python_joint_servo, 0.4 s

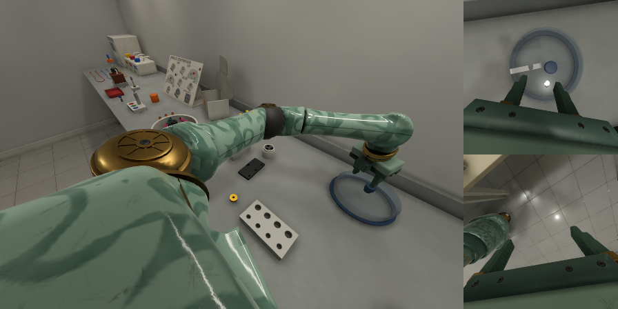R joints 92 31 80 94 48 132 8, 199 -677 196, 0 0 -100, 0 -100 0, 110. L joints 87 29 -77 71 95 -91 63, 664 181 120, 32 -8 -94, -11 -99 5, 52. Torso joints 286. Base. Head 65 43. Camera 123 75 527, 31 66 -68, 91 -42 0
right.servo_j([1.599, 0.545, 1.394, 1.637, 0.835, 2.298, 0.143])
right.gripper.move(0.110)
left.servo_j([1.513, 0.498, -1.336, 1.243, 1.659, -1.582, 1.095])
left.gripper.move(0.052)
torso.move(0.286)
base.move(0.000, 0.000, 0.000)
head.move(1.132, 0.751)

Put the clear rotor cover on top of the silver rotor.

right.servo_j([1.600, 0.545, 1.394, 1.638, 0.833, 2.298, 0.142])
left.servo_j([1.535, 0.313, -1.340, 0.966, 1.628, -1.570, 1.000])
